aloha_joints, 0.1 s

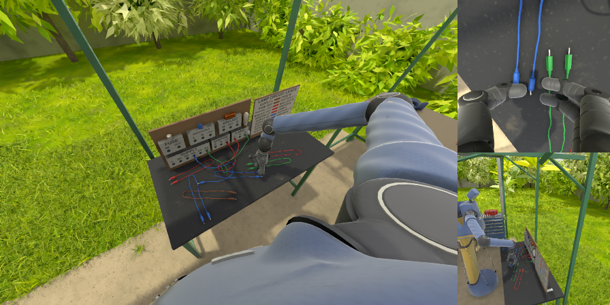R joints 71 65 -104 106 -62 -16 148, 600 -465 42, 0 0 -100, 94 -34 0, 24, tips 0 -24 158, 15 23 160, -15 22 160. Torso joints 916. Base. Head -23 49. Camera 128 -41 909, 60 -26 -76, -40 -92 0
[1.239, 1.126, -1.809, 1.843, -1.078, -0.284, 2.582, 0.16, 0.000, -0.024, 0.158, 0.015, 0.023, 0.160, -0.015, 0.022, 0.160, 0.916, 0.000, 0.000, 0.000, -0.407, 0.851]

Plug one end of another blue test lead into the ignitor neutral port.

[1.240, 1.130, -1.814, 1.845, -1.073, -0.283, 2.604, 0.16, 0.000, -0.024, 0.158, 0.015, 0.023, 0.161, -0.015, 0.022, 0.160, 0.915, 0.000, 0.000, 0.000, -0.406, 0.851]
